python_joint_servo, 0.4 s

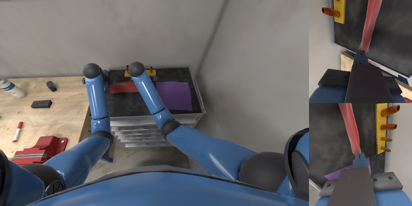R joints -31 36 87 -14 -98 -64, 640 59 1077, 47 0 -88, 88 0 47, 2. L joints 6 25 105 3 -102 -94, 639 259 1077, 47 0 -88, -88 -1 -47, 2. Torso joints 744. Base. Camera 103 -3 1656, 54 -3 -84, -5 -100 0
right.servo_j([-0.546, 0.623, 1.517, -0.252, -1.702, -1.114])
right.gripper.move(0.002)
left.servo_j([0.097, 0.443, 1.837, 0.050, -1.787, -1.638])
left.gripper.move(0.002)
torso.move(0.744)
base.move(0.000, 0.000, 0.000)

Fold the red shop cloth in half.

right.servo_j([-0.632, 0.380, 1.708, -0.336, -1.584, -1.031])
right.gripper.move(0.000)
left.servo_j([0.114, 0.162, 2.026, 0.065, -1.596, -1.658])
